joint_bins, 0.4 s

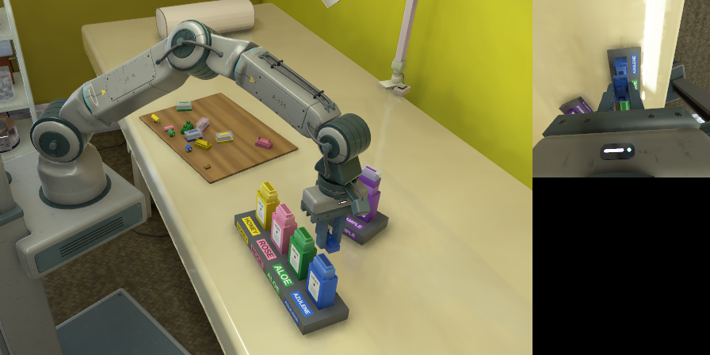R joints 48 51 -46 65 35 77 20, 266 -600 195, 0 0 -100, -94 35 0, 23. Torso joints 514. Base. Camera -377 -1025 886, 59 55 -59, 70 -71 4

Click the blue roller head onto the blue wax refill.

128 130 130 132 129 122 127 39 128 128 128 128
